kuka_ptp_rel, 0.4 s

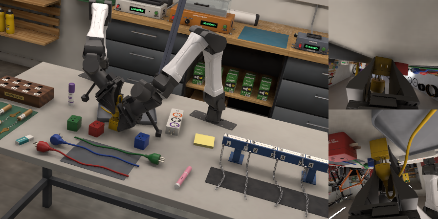R joints 31 22 98 29 44 -52, 394 17 78, -7 80 -60, -99 -10 -3, 35. L joints 25 15 124 4 52 -40, 390 52 13, 16 -76 -63, 98 21 0, 40. Camera 1614 781 819, -81 -37 -45, -47 87 13

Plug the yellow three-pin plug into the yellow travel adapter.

R: PTP_REL {A1 -0.09, A2 0.46, A3 -0.31, A4 0.36, A5 -0.31, A6 -0.33}
R: GRIP(24.6)
L: PTP_REL {A1 -0.02, A2 -0.01, A3 0.04, A4 -0.02, A5 -0.06, A6 -0.05}
L: GRIP(29.7)
